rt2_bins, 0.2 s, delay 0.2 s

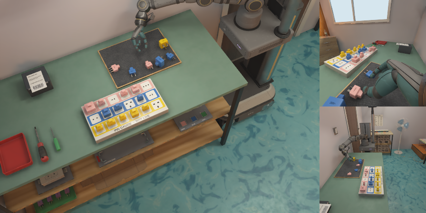R 675 -64 102, -8 69 -72, 99 12 0, 16, tips 13 19 104, 13 60 105, 5 36 62. Base. Camera 1072 1031 1415, -21 -48 -85, -90 44 -3

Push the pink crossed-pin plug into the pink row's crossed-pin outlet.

0 128 133 120 128 128 128 203 128 128 128 128 128 128 128 128 128 128 128 128
